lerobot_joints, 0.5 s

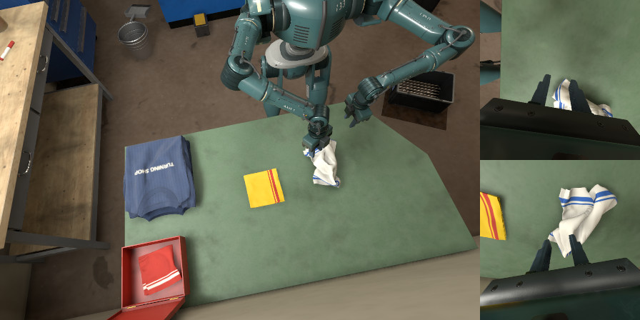R joints 103 22 -118 93 93 -57 37, 506 -62 935, 18 10 -98, -54 84 -1, 34. L joints 88 37 -101 114 83 -80 -3, 389 117 919, 0 0 -100, 99 15 0, 35. Torso joints 424. Base. Camera 876 -348 1843, -39 -2 -92, 14 99 -8
{"right_j1.pos": 102.6, "right_j2.pos": 21.8, "right_j3.pos": -118.1, "right_j4.pos": 93.1, "right_j5.pos": 93.2, "right_j6.pos": -57.3, "right_j7.pos": 37.4, "right_grip.pos": 31, "left_j1.pos": 87.6, "left_j2.pos": 37.0, "left_j3.pos": -101.0, "left_j4.pos": 114.2, "left_j5.pos": 83.1, "left_j6.pos": -79.7, "left_j7.pos": -3.4, "left_grip.pos": 32, "t1.pos": 424.0, "forward.pos": 0.0, "left.pos": 0.0, "turn_left.pos": 0.0}

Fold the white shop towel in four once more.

{"right_j1.pos": 103.2, "right_j2.pos": 27.0, "right_j3.pos": -117.9, "right_j4.pos": 102.1, "right_j5.pos": 95.4, "right_j6.pos": -62.0, "right_j7.pos": 19.3, "right_grip.pos": 31, "left_j1.pos": 87.0, "left_j2.pos": 33.4, "left_j3.pos": -100.4, "left_j4.pos": 110.6, "left_j5.pos": 83.0, "left_j6.pos": -79.8, "left_j7.pos": 1.2, "left_grip.pos": 32, "t1.pos": 423.8, "forward.pos": 0.0, "left.pos": -0.1, "turn_left.pos": 0.0}
